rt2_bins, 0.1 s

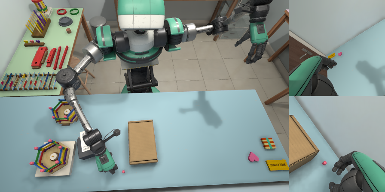R 692 -269 85, -1 0 -100, 97 25 -1, 24, tips 15 27 125, 23 66 126, 6 66 126, -10 40 66, -21 39 60. L 359 458 400, 1 0 -100, -100 0 -1, 96, tips 15 12 123, 21 -106 124, 4 -106 125, -13 -107 122, -28 -104 102. Base. Camera 780 -130 912, -47 11 -88, 20 98 1

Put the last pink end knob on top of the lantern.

0 138 136 121 128 128 130 190 128 128 128 128 128 128 128 128 128 128 128 128 128 128 128 128 128 128 128 128 128 0 128 128 128 128 128 128 128 128 128 128 128 128 128 128 128 128 128 128
